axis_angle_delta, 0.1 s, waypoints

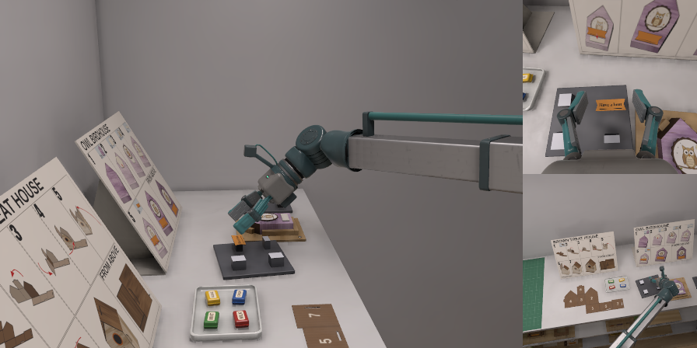R 766 788 72, -10 74 -66, 99 13 0, 73. Camera -326 796 442, 97 -5 -24, -6 -100 0

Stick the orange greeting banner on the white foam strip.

position: 0.1 -0.3 -1.6; rotation: 0.11 0.13 -0.99 0.6
